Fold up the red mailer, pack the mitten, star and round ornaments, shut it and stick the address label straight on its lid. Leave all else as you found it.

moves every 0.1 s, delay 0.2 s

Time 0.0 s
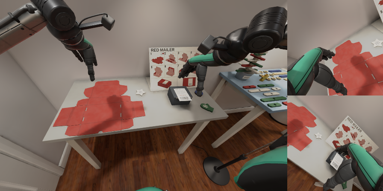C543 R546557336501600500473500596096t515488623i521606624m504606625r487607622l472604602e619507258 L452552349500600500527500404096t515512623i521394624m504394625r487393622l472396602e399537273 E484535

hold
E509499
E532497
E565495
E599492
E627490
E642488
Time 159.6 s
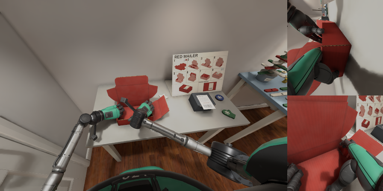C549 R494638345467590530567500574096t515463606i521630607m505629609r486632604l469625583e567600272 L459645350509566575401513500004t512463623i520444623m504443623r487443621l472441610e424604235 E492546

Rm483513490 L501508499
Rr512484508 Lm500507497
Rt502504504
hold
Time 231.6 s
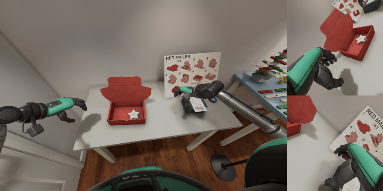C549 R560621353496600501474498596083t515498624i521596626m504596625r487596622l472597606e612574258 L421609322510598515446518418053t515487624i521419625m504419625r487419622l473417609e404595219 E492546

R573501519500524500500
R573501520500525499500
R572502520499526499500
R570503524499528500500
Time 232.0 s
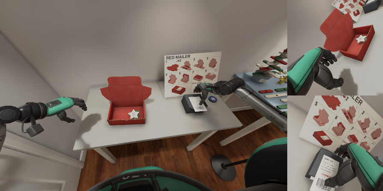C549 R589620360495600502507498600083t515498624i521596626m504596625r487596622l472597606e615570254 L421608322510598515446518418053t515487624i521419625m504419625r487419622l473417609e404595219 E492546

R567506529500531500500
R562513535500535499500
R553520537500535499500
R533531528500525499500
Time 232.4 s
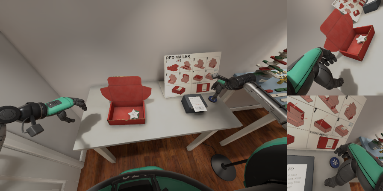C549 R618622370495600503547500588083t515498624i521596626m504596625r487596622l472597606e613573260 L421608322510598515446518418053t515487624i521419625m504419625r487419622l473417609e404595219 E492546

R515538515500513499500
R504529505
hold
hold
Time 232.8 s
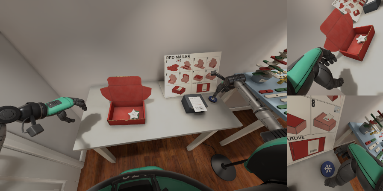C549 R631635379495600503571501570083t515498624i521596626m504596625r487596622l472597606e602577275 L421609322510598515446518418053t515487624i521419625m504419625r487419622l473417609e404595218 E492546

R499500500500500499500
hold
R500503500t500503500i500498500m500497500r500498500l500498501
R504517498t500504500i500496500m500496500r500496500l500497501
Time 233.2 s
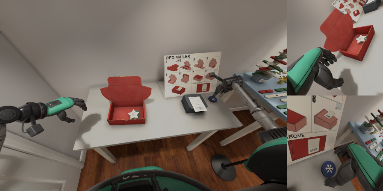C549 R631636379496600504572500570083t515498624i521596626m504596625r487596622l472597606e601578277 L421609322510598515446518418053t515487624i521419625m504419625r487419622l473417609e404595219 E492546

R508531497t500501500i500501500m500500499
R506531497t500509501i500496501m500498500
R502521499t500501500i500499500
R500509500t500506500i500498500
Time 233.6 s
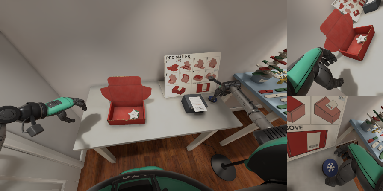C549 R633645379496600503572500570078t515501624i521595626m504594625r487592622l472594607e599579278 L421609322510598515446518418053t515487624i521419625m504419625r487419622l473417609e404595219 E492546

Rt500512500i500495500m500496500
R499504499t500497500i500500499m500500501l500499501
hold
Rt500499499i500501499m500497500r500498500l500492502
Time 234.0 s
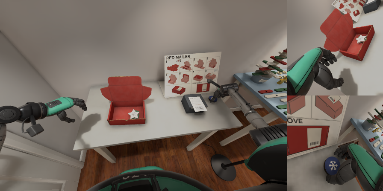C549 R634647379497600504572499570066t515510625i521589626m504592625r487592622l472594607e598580279 L421609322510598515446518418053t515487624i521419625m504419625r487419622l473417609e405595219 E492546

Rt500508499i500493500m500492500r500492500l500486501
Rt500510499i500487500m500488500r500489500l500486501
Rt500511500i500487500r500489500l500491500
Rt500509500i500489500m500488500r500489500
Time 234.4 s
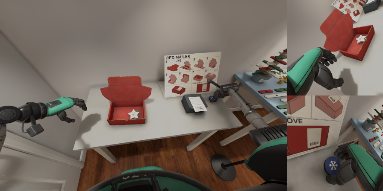C549 R634647379497600504572499570063t515510624i521587625m504589625r487587622l473582609e598580279 L421609322510598515446518418053t515487624i521419625m504419625r487419622l473417609e404595219 E492546

Rt500502500i500499500m500501501r500496500l500502500
Rt501508499i500496499m500502500
Rt501516498i499492499m500501500
Rt501518498i499490499
Rt501518497i499488499m500497500r500499500l500499500
